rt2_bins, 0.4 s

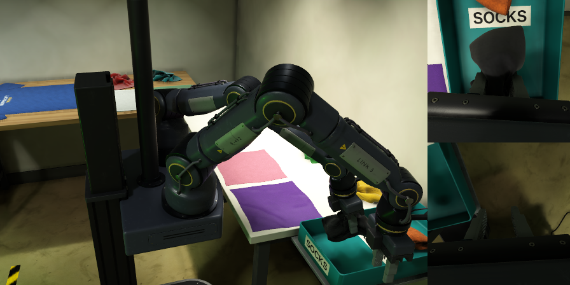R 433 -500 932, 6 -1 -100, -18 -98 0, 40. L 498 -292 886, 30 -4 -95, -13 -99 0, 30. Base. Camera -120 -1005 1568, 25 86 -44, 96 -28 1

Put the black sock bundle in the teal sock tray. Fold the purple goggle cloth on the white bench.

0 126 127 128 128 128 128 163 131 121 98 128 128 128 186 128 128 128
